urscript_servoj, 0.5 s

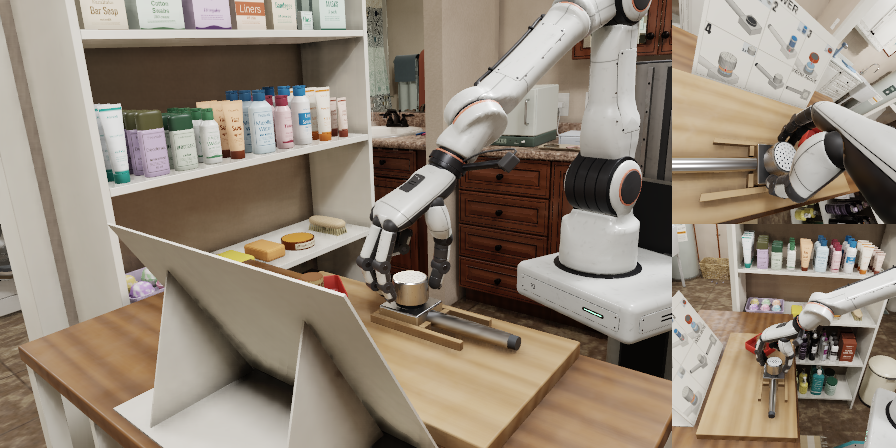R joints -8 -6 129 -28 26 23, 547 52 92, 0 0 -100, 100 -8 0, 66, tips 21 23 177, 34 110 178, 9 110 178, -14 57 94, -30 55 84. Torso joints 432. Base. Camera 982 779 446, -37 -88 -28, -91 41 -6
servoj([-0.1412, -0.1104, 2.2581, -0.4914, 0.4515, 0.4084])
rq_move(131)
set_thumb([0.021, 0.023, 0.177])
set_index([0.034, 0.110, 0.178])
set_middle([0.009, 0.110, 0.178])
set_ring([-0.014, 0.057, 0.094])
set_little([-0.030, 0.055, 0.084])
set_torso([0.432])
set_base([0.000, 0.000, 0.0000])

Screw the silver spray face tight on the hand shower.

servoj([-0.0231, -0.0919, 2.2412, 0.2049, 0.4346, -0.5613])
set_index([0.034, 0.111, 0.178])
set_base([0.000, 0.000, -0.0003])
